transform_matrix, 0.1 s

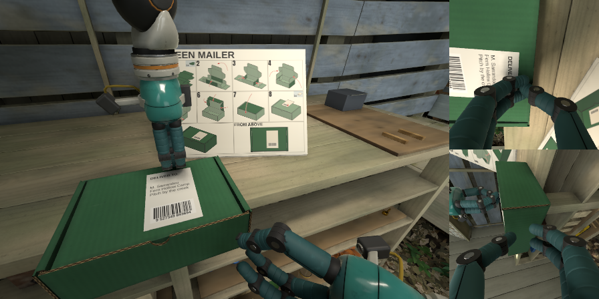R 303 -106 834, 79 55 -26, -21 -16 -97, 18, tips 0 -20 145, 12 15 147, -12 16 147. L 486 -38 872, 4 0 -100, 100 -2 4, 0, tips 0 2 143, 12 -1 145, -12 -3 145. Base. Head -20 30. Camera 192 -31 1058, 81 -30 -50, -34 -94 0
right matrix: 0.570 -0.211 0.794 0.303 -0.822 -0.155 0.548 -0.106 0.008 -0.965 -0.262 0.834; gripper: 0.018; thumb: 0.000 -0.020 0.145; index: 0.012 0.015 0.147; middle: -0.012 0.016 0.147
left matrix: 0.016 0.999 0.037 0.486 1.000 -0.016 -0.002 -0.038 -0.001 0.037 -0.999 0.872; gripper: 0.000; thumb: 0.000 0.002 0.143; index: 0.012 -0.001 0.145; middle: -0.012 -0.003 0.145
base: 0.000 0.000 0.000
head: -0.349 0.526

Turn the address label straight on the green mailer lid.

right matrix: 0.571 -0.213 0.793 0.304 -0.821 -0.155 0.550 -0.061 0.005 -0.965 -0.263 0.832; gripper: 0.010; thumb: 0.000 -0.016 0.145; index: 0.012 0.010 0.147; middle: -0.012 0.011 0.147
left matrix: 0.017 0.999 0.035 0.487 1.000 -0.017 -0.002 -0.038 -0.002 0.035 -0.999 0.866; thumb: 0.000 -0.006 0.139; index: 0.012 0.006 0.142; middle: -0.012 0.003 0.142
